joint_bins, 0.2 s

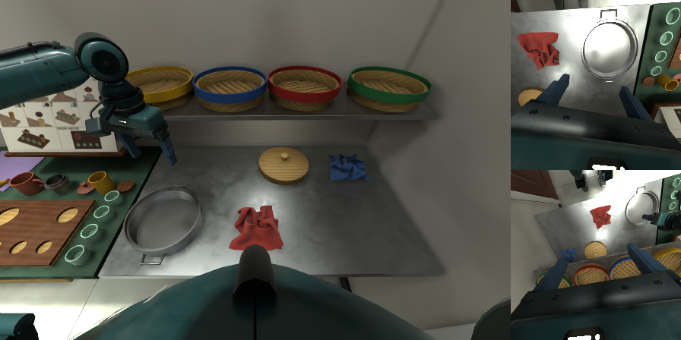R joints 153 -1 -130 45 158 -115 38, 413 -53 664, 0 0 -100, 0 100 0, 110. L joints 101 53 -93 105 98 -94 36, 449 245 312, 0 0 -100, 27 96 0, 93. Torso joints 482. Base. Head 0 46. Camera 110 0 611, 70 0 -72, 0 -100 0

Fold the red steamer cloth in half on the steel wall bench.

128 128 128 128 128 128 128 255 121 124 127 136 123 135 114 203 128 128 128 128 128 128
